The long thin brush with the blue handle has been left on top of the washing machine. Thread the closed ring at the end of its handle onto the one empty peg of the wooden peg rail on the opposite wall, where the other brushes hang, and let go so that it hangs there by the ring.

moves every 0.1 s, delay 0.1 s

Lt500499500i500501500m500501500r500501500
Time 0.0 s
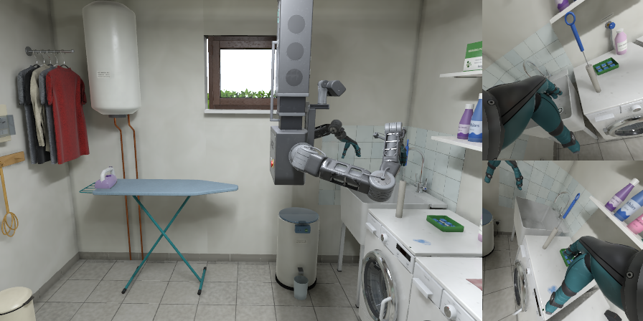C512 R693584633500600504572497570096t515488623i521606624m504606625r487607622e639587548 L676592738507600496403506476096t515512623i521394624m504394625r487393622e586578794

L507499500498500499500t500489501i500512501m500512500r500512500
L517497499494499499500t500488501i500514501r500512500
L530495497490499498500t500486501i500513500m500512500r500511500
L540494495487498497500t500488500i500510500m500512500r500512500
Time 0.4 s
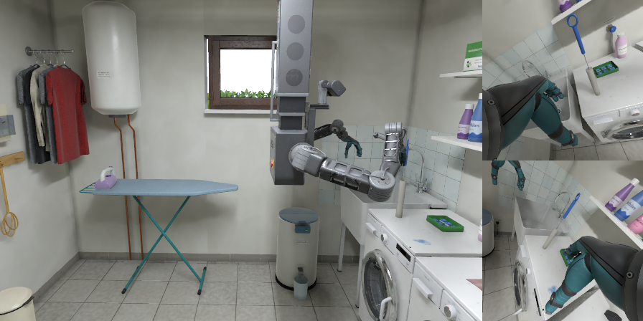C512 R693584633500600504572497570096t515488623i521606624m504606625r487607622e639587548 L679592738508599492403506475083t515503624i521406625m504404625r487403622e589582793

L545494495486498496500t500494500i500503500m500502500r500507500
L547493495485498496500t501483499i500509500m500505499r500506500
L547493495485498496500t500494500i500504500m500502500r500502500
L547493495485498496500t501485499i500510500m500508500e531518478
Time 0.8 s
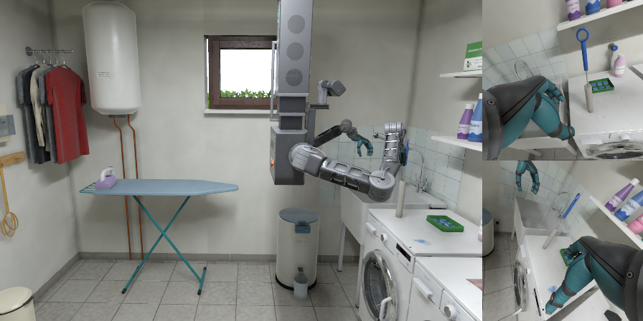C512 R693584633500600504572497570096t515488623i521606624m504606625r487607622e639587548 L700588735513594469404505472055t516485624i521418625m504413625r488414622e602592786

L547494495485498496500t499507500i500497500m500502500
L547494495485497496500
L547494495485497496500
L547494495485497495500
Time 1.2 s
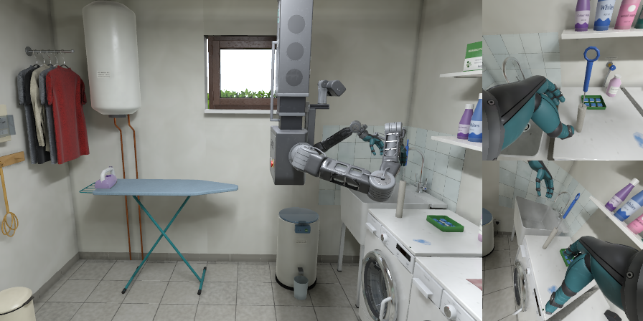C512 R693584633500600504572497570096t515488623i521606624m504606625r487607622e639587548 L720585732519584450405502468058t515489624i521417625m504416625r488415622e616598776

L544494495486498496500
L539495496487498496500
L532496497489498497500e518502480
L524497498492498497500
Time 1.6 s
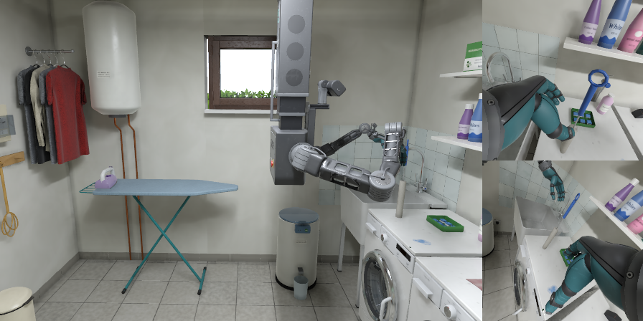C512 R693584633500600504572497570096t515488623i521606624m504606625r487607622e639587548 L738582729524572434406500466060t515491624i521416625m504416625r488415622e627598767

L515497499495498498500
L506499500498499499500
hold
L500500500
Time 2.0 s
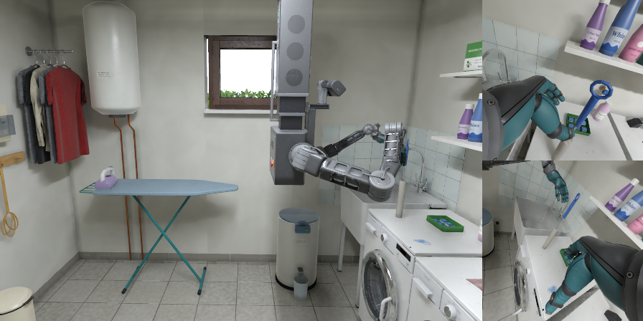C512 R693584633500600504572497570096t515488623i521606624m504606625r487607622e639587548 L744581729526567430406500465060t515491624i521416625m504416625r488415622e631598762

Lt500498500i500501500m500501500r500501500
L503501496t500494500i500505500m500505500r500505500
L508503489
L512506480t500495500i500505500m500505500r500505500
L513508475t500499500i500501500m500500501r500504500
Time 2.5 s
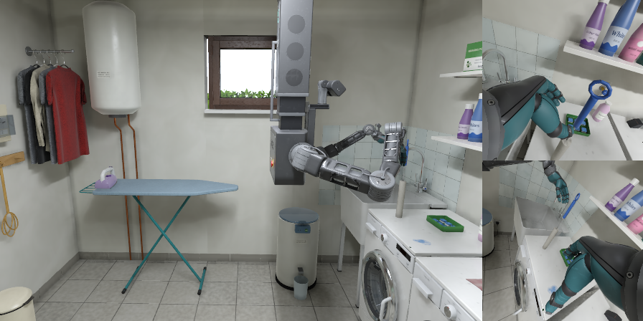C512 R693584633500600504572497570096t515488623i521606624m504606625r487607622e639587548 L745582727527567431407500464052t515486624i521420625m504420625r488419622e632598761

L511509476t501490499i500506500m500502500
L508508479t501500500i500501500m500501500r500502500
L506507484t501490499i500507499m500505499
L505505488t500503501i500499500m500502500
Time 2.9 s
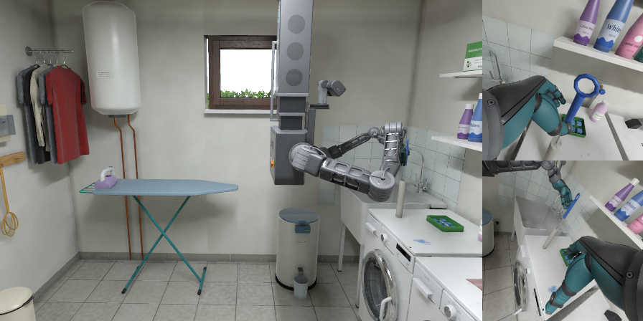C512 R693584633500600504572497570096t515488623i521606624m504606625r487607622e639587548 L749584718526567430406500465043t515480624i521424625m504422625r488422622e635599756

L503502493i500499500
L501501497
hold
hold
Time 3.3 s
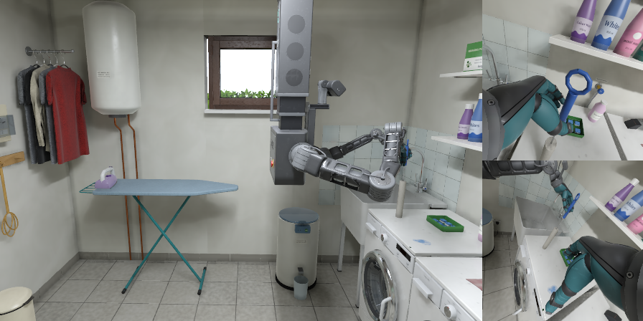C512 R693584633500600504572497570096t515488623i521606624m504606625r487607622e639587548 L751586714527567430407500464043t515482625i521424625m504424625r488423622e636599754

Lt500498499i500501500m500501500r500501500
L499500500t500494499i500505500m500505500r500505500
L498500501r500505500
Lt500496500i500505500m500505500r500505500
Lt500497500i500505500m500505500r500505500
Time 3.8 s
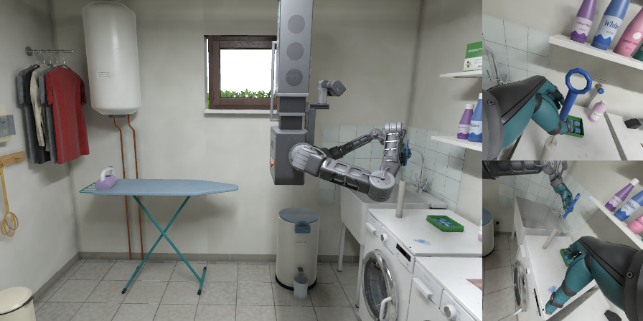C512 R693584633500600504572497570096t515488623i521606624m504606625r487607622e639587548 L751586714527567430407500464035t515478624i521428625m504428625r488427622e636599754

Lt500497500i500504500m500505500r500505500
Lt500497500i500505500m500505500r500505500
Lt500497500i500505500m500505500r500505500
Lt500497500i500505500m500505500r500505500
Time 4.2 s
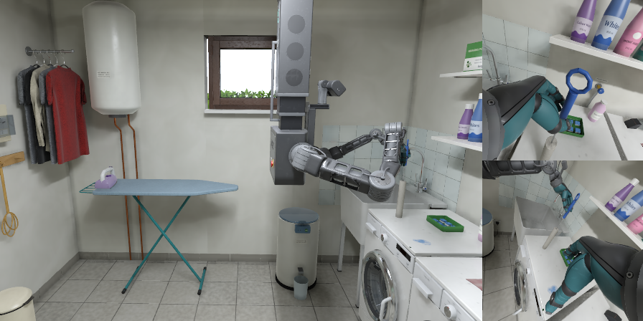C512 R693584633500600504572497570096t515488623i521606624m504606625r487607622e639587548 L751586714527567430407500464024t515474624i521435625m504435625r488434622e636599755

Lt499497500i500505500m500505500r500505500
Lt499496500i500505500m500505500r500505500
Lt500496500i500505500m500505500r500505500
Lt500499500i500505500m500505500r500505500
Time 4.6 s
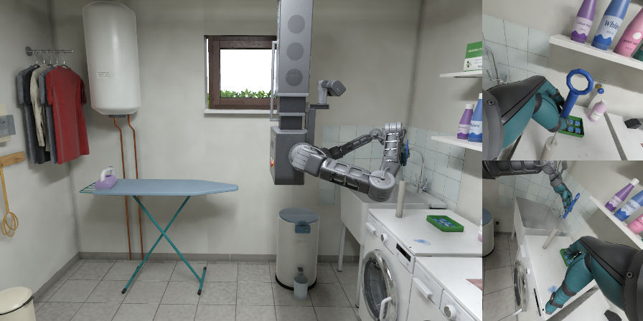C512 R693584633500600504572497570096t515488623i521606624m504606625r487607622e639587548 L751586714527567430407500464015t515471624i521441626m504441626r488441622e636599755

Lt500497499i500502499m500501499r500505500
Lt501489497i500504498m500501498
Lt502482495i499507497m500503498
Lt502483495i499508497
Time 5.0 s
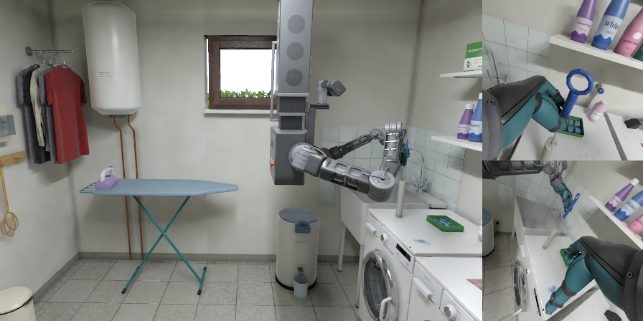C512 R693584633500600504572497570096t515488623i521606624m504606625r487607622e639587548 L751586714527567430407500464013t515469624i521442625m504442625r488446622e636599755

Li499510497m500506498r500501500
L500499500r500502500
L500493500
L500486499i500510496
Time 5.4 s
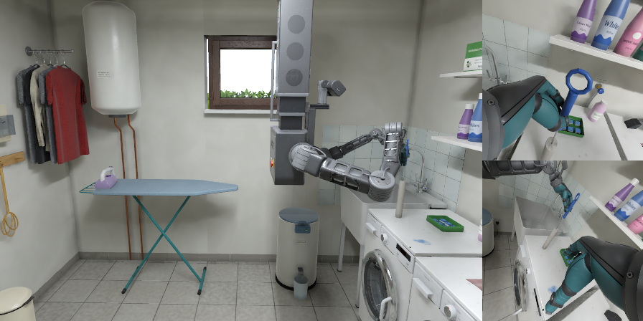C512 R693584633500600504572497570096t515488623i521606624m504606625r487607622e639587548 L751586714527567431407500464011t515468624i521442626m504442625r488448622e636599755

L496475498500499500500e505492498
L489468496500498500500e503492500
L474470491500495500500e495498509
L459478487500493500500e487506516
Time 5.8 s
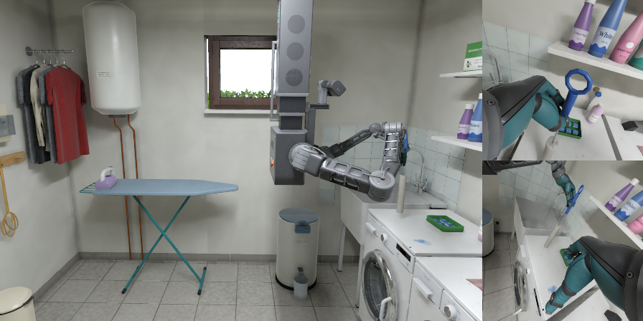C512 R693583633500600504572497570096t515488623i521606624m504606625r487607622e639587548 L747575712528567431407500462011t515469624i521442625m504442625r488448622e637596754

L451486484500492501500e484511516
L450486483500491500500e486509513
L450486483500491500500e488505512
L449486483500492500500t500484495e492502508
